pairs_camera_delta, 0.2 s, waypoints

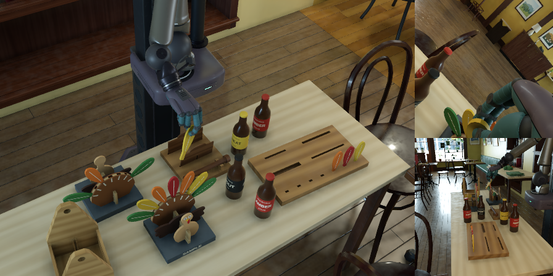R -49 -24 1559, 2 85 52, 70 37 -62, 1, tips 15 39 125, 23 56 125, 7 55 125, -10 44 56, -22 42 51. Base. Camera 1401, 5 -68 -73

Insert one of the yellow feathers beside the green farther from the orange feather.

position x=-92 y=+34 z=+37 rotation rx=+1.0 ry=-5.0 rz=+18.5 grip=-1 thumb thumb_x=+1 thumb_y=+14 thumb_z=-5 index index_x=-1 index_y=-7 index_z=-3 middle middle_x=-1 middle_y=-8 middle_z=-4 ring ring_x=+0 ring_y=+0 ring_z=+0 little little_x=+0 little_y=+0 little_z=+0 | base forward=+0 left=+0 turn_left=+0.0
